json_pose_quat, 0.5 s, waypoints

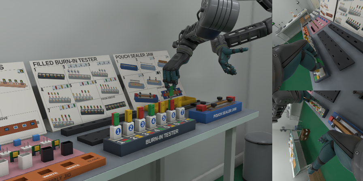R -14 -20 257, -84 54 2, 38 62 -68, 96, tips 15 -12 123, 21 106 124, 4 106 125, -13 107 122. L 216 247 159, 1 -4 -100, -40 -92 3, 4, tips 15 -33 124, 16 -61 125, 7 -45 63, -10 -42 56. Base. Camera -150 1523 391, 37 -91 -18, -93 -37 0
{"right": {"position": [-0.014, -0.020, 0.257], "rotation": [0.711, -0.429, -0.553, 0.064], "gripper": 0.096, "thumb": [0.015, -0.012, 0.123], "index": [0.021, 0.106, 0.124], "middle": [0.004, 0.106, 0.125], "ring": [-0.013, 0.107, 0.122]}, "left": {"position": [0.216, 0.247, 0.159], "rotation": [0.019, 0.979, -0.202, 0.010], "gripper": 0.004, "thumb": [0.015, -0.033, 0.124], "index": [0.016, -0.061, 0.125], "middle": [0.007, -0.045, 0.063], "ring": [-0.010, -0.042, 0.056]}, "base": [0.000, 0.000, 0.000]}

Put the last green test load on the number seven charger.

{"right": {"position": [-0.013, -0.020, 0.257]}, "left": {"position": [0.164, 0.268, 0.154], "rotation": [0.001, 0.982, -0.190, -0.003], "gripper": 0.000, "thumb": [0.016, -0.047, 0.119], "index": [0.018, -0.047, 0.120], "middle": [0.007, -0.044, 0.064], "ring": [-0.010, -0.043, 0.056]}}
